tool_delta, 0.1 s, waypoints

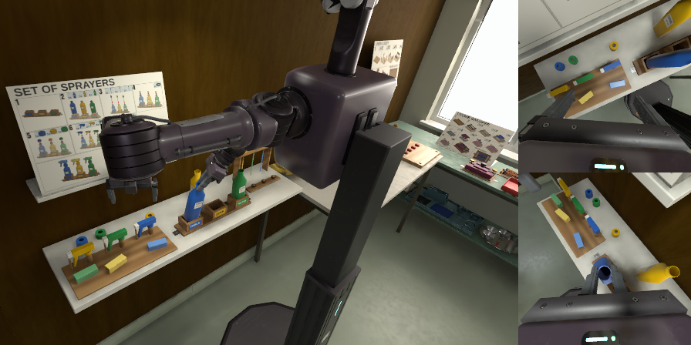R -130 681 944, -55 83 -8, -24 -6 97, 22. L -309 641 784, -7 96 25, 97 0 26, 110. Base. Camera 1691, 7 53 84, 99 -13 0

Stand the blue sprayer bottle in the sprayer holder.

R518510518506482503478 L500500500500500499500 B500500500
